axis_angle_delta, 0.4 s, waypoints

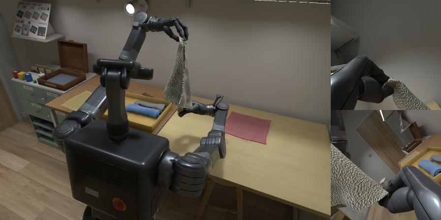R 536 -19 966, -85 51 -9, 50 85 17, 0, tips 14 36 125, 20 51 126, 4 48 126, -13 47 122, -28 49 109. L 530 -21 1337, -16 -76 -63, 2 64 -77, 0, tips 16 -37 125, 21 -51 126, 4 -48 124, -12 -47 122, -28 -49 109. Base. Camera -392 -356 1602, 77 35 -54, 41 -91 -1

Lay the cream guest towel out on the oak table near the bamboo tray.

right position: 0.5 -2.2 1.1; rotation: -0.28 -0.57 -0.77 6.5; thumb: 0.2 2.2 -0.8; index: -0.1 -1.3 -0.5; middle: 0.1 -0.6 -0.3; ring: 0.0 0.0 0.0; little: 0.0 0.0 0.0
left position: 0.4 0.3 -0.6; rotation: 0.27 0.08 0.96 1.7; thumb: 0.0 -2.1 -0.8; index: -0.1 1.3 -0.5; middle: 0.0 0.2 -0.1; ring: 0.0 0.0 0.0; little: 0.0 0.0 0.0
base: 0.0 -0.1 0.0
